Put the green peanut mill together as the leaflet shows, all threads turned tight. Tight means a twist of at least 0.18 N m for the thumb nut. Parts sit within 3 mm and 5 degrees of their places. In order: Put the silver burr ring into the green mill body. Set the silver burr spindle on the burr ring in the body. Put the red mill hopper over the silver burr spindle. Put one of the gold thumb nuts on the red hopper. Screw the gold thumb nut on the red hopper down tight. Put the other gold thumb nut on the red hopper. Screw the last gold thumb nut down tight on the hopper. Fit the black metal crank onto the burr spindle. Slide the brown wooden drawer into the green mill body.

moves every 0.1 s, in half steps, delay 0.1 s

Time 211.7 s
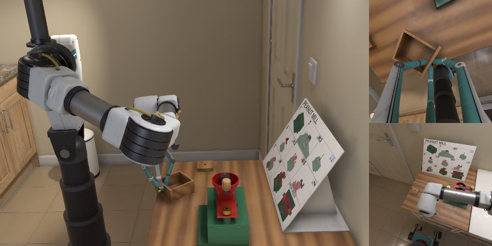C523 R470673541508599506419510442011t500487700i510506700m491506700e475585450

Rm505496499
Rm505496500
Rt500507498i492495497m506495497
Rt500517493i479488490m518488490
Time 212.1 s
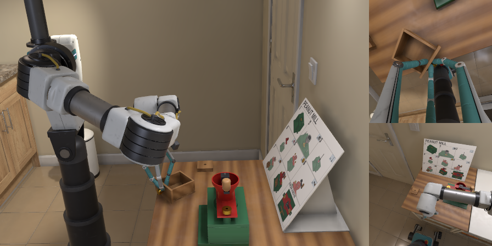C523 R470673541508599506419510442009t500486700i511506700m495504700e475585450

Rt500527488i470483483m529482482
R497486497500502500500t500528488i470482483m530480481
R498466490500506500500
R503454470500516500500
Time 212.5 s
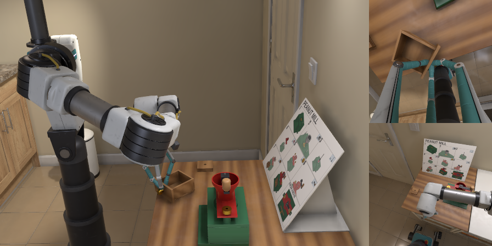C523 R470673541508600506419510442002t500489698i505504698m498505699e474585450

R509456446500528500500
R512468422500538500500
R512478409500544500500e422468413
R512488406499544499500e418470415
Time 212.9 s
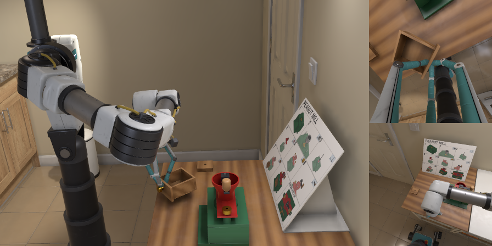C523 R472666532508600505411510455002t500489699i505504698m498505699e468580441

R513496404499544499500e413474424
R514504407499544499500e410478427
R515508409499546499500
R511512419499540499500
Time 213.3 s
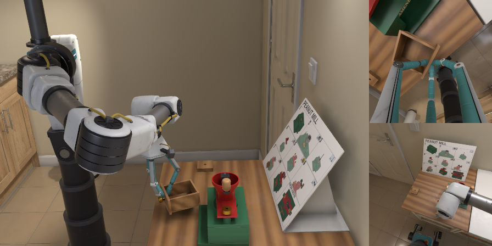C523 R474666514510600503402510481002t500489699i505504698m498505699e454576427

R511512434499532499500
R506508457500522500500
R502502480
hold
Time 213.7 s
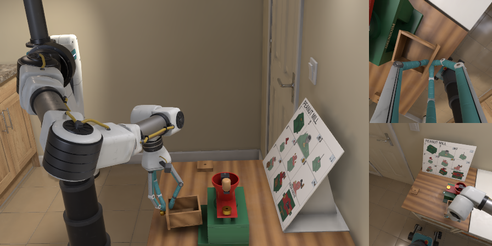C523 R477668501510599500401510502002t500489699i505504698m498505699e443574420

hold
R497498503499500499500
hold
hold
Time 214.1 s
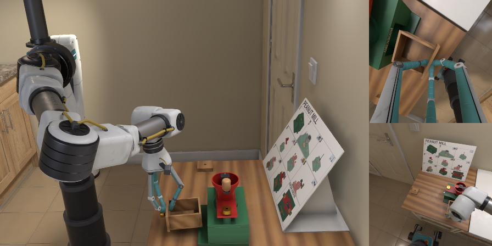C523 R477668500510600500401510504002t500489699i505504698m498505699e442574420

hold
hold
R499496501
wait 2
R507502504503506503500
R517506505503510506500
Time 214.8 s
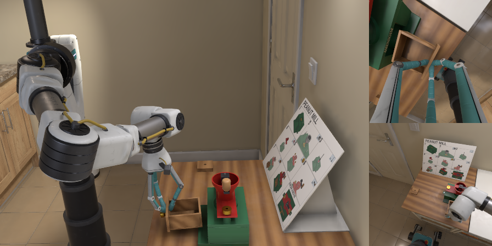C523 R477668500510599500401510504002t500489699i505504698m498505699e442574420

R527508506503512506500
R534506504503510506500
R538502502
R545500500
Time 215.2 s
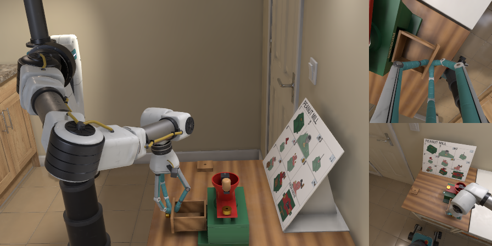C523 R482670501506600501401506511002t500489699i505504698m498505699e444575421

R548500500
R548500500
R545502500
R540502501
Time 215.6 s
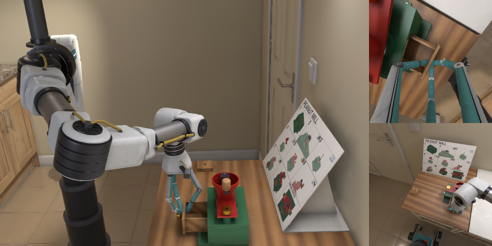C523 R490670501506600502401505511002t500489699i505504698m498505699e447576423

R526500502
hold
hold
hold
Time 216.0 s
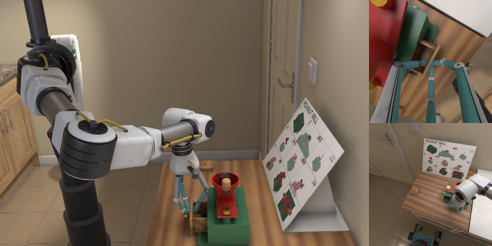C523 R495671500506600502401505511002t500489698i505504698m498505698e449576424

hold
Rt500513495i485491493m515489492
Rt500499500i500500501m500500501
Ri501500500m499500500
Rt500499500i501501500m499501500
R499500501t500499499i501501499m498501499
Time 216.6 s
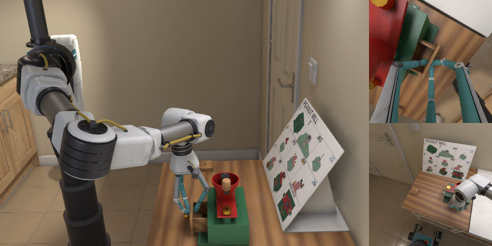C523 R495671501506600502401506511005t500487699i507505699m497505699e449576424

Rt500498500i502501500m498501500
Rt500491500i509505500m487506500
Rt500490501i514507502m482508501
Rt500494501i514508502m484506501
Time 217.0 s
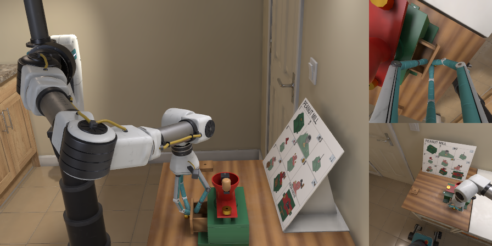C523 R495671500506600502401506511013t500483699i509506698m492507699e449576424

Rt500500501i506503501m495501500
Rt500501500i500499500m501499500
Ri498498500
R496490502499498499500i498499500m502499500
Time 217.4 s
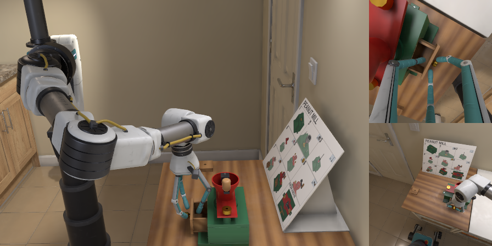C523 R495671500506600502401506511034t500478700i521512699m480512699e449576424

R490476502497494492500
R476464500496490486500
R456462501496488483500e462476474
R438474503496492483500
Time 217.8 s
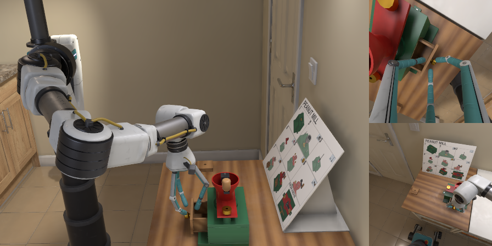C523 R493667500511599500401511507032t500478699i520511699m481511699e448575423

R425496505498496487500
R432520506498498490500
R453544504499500489500
R479554503499500489500
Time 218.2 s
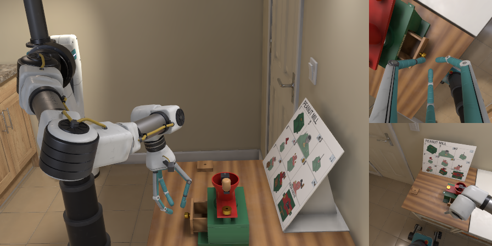C523 R482667500520598500402520504032t500478699i520511699m481511699e442573420

R501550501499500489500
R517534502
R526518502
R531506501
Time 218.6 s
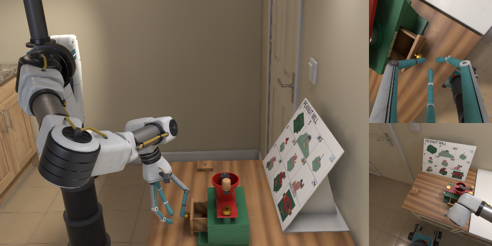C523 R483676500525597499403525504032t500478699i520511699m481511699e441577420

R534500501
R535498500
R534496501e509490502
R534496501
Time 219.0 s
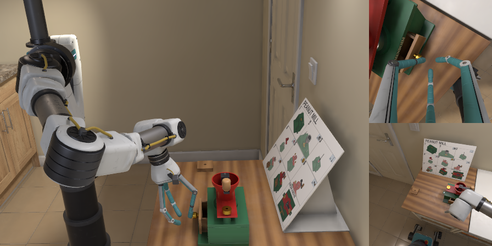C523 R489676500525597499403525504032t500478699i520511699m481511699e443578421

R531496501
R523498502
R513498501
hold
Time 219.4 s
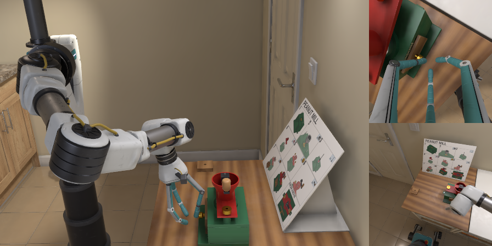C523 R494676500525597499403525504029t500482698i520511699m481511699e446577422

Rt500493502
Rt500491502
Rt500490503
Rt500489503
Rt500488503
Rt500487503
Rt500486503
Rt500485503
Rt500485503
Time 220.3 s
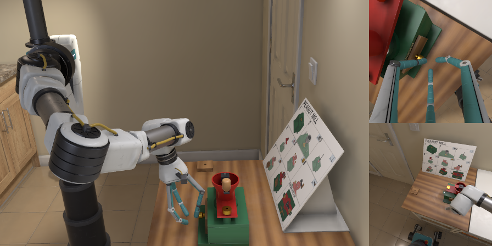C523 R494676500525597500403525504029t500482699i520511699m481511699e446577422

R497490503t500479503i504502500m496502500
R482476502t500471502i509505500m491505500
R468452503499500501500t500464501i513507500m487507500
R456426504500500506500t500466500i512507500m488507500
R453406504501500514500t500480500
